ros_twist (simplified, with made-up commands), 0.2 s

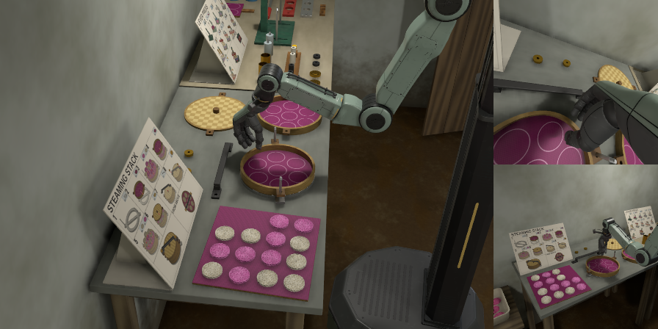R 604 51 70, -26 13 -96, 88 -38 -29, 34, tips 19 29 149, 27 83 150, 5 83 150, -16 83 145. Base. Camera 176 1644 1214, 22 -77 -60, -96 -27 0

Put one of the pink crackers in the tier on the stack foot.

twist: {linear: {x: 0.000, y: 0.000, z: 0.000}, angular: {x: 0.00, y: 0.00, z: 0.00}}
gripper: {position: 0.047}
thumb: {thumb_x: 0.000, thumb_y: -0.085, thumb_z: 0.015}
index: {index_x: -0.010, index_y: 0.099, index_z: 0.015}
middle: {middle_x: 0.005, middle_y: -0.102, middle_z: -0.086}
ring: {ring_x: 0.000, ring_y: -0.059, ring_z: -0.030}
cmd_vel: {linear: {x: 0.000, y: 0.000}, angular: {z: 0.00}}
